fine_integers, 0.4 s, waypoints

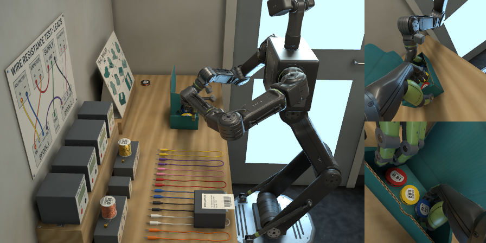R 470 -155 18, 3 -10 -99, 98 22 1, 48, tips 14 14 124, 21 77 125, 3 78 126, -13 71 122, -28 73 109. L 433 2 83, -1 -16 -99, 6 99 -16, 40, tips 15 -19 124, 21 -74 126, 4 -74 125, -12 -75 122, -28 -77 109. Base. Camera 449 1630 1051, 2 -85 -53, -100 -3 0
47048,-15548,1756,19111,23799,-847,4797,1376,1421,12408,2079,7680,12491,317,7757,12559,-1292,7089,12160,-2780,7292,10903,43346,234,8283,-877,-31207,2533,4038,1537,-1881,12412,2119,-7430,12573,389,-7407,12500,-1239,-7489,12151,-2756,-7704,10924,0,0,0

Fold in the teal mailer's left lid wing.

46783,-15609,592,19118,23879,-1044,3318,1646,4663,11623,2052,5975,12211,399,6520,12249,-1292,7073,12158,-2775,7304,10902,43677,48,4469,-850,-31402,459,4041,1524,-1904,12411,2076,-7431,12540,392,-7411,12496,-1237,-7530,12112,-2763,-7760,10931,-24,-2,1
